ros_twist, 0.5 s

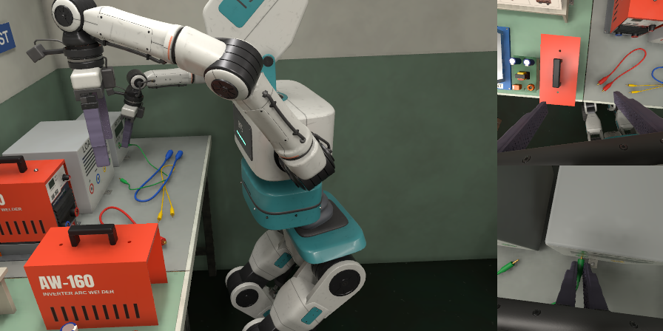R 487 -520 860, 31 -7 -95, -23 -97 0, 11. L 477 175 1146, 0 0 -100, 0 -100 0, 128. Base. Camera 372 996 1484, -21 -86 -46, -97 25 -4

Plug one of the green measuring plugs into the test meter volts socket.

right_twist: {linear: {x: 0.024, y: -0.007, z: 0.001}, angular: {x: 0.00, y: 0.00, z: 0.00}}
right_gripper: {position: 0.000}
left_twist: {linear: {x: 0.000, y: 0.000, z: 0.000}, angular: {x: 0.00, y: 0.00, z: 0.00}}
left_gripper: {position: 0.128}
cmd_vel: {linear: {x: 0.000, y: 0.000}, angular: {z: -0.002}}
